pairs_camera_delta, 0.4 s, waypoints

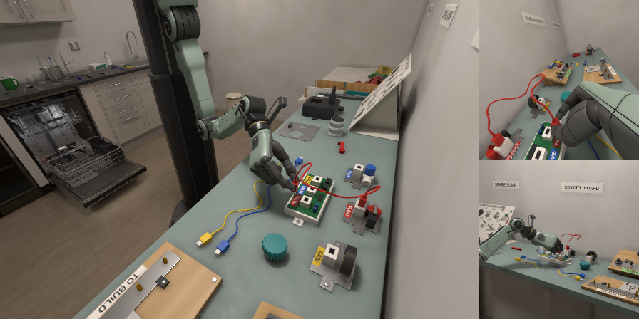R 138 58 572, 68 74 -2, -55 49 -68, 4, tips 19 41 148, 21 73 150, 9 54 76, -14 52 67. Base. Camera 459, -6 -83 -56

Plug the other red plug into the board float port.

position x=+28 y=+9 z=-13 rotation rx=+1.4 ry=+1.7 rz=+3.8 grip=-4 thumb thumb_x=+3 thumb_y=+24 thumb_z=-9 index index_x=+4 index_y=-24 index_z=-10 middle middle_x=+0 middle_y=-1 middle_z=+0 ring ring_x=+0 ring_y=+0 ring_z=+0 | base forward=+0 left=+0 turn_left=+0.0
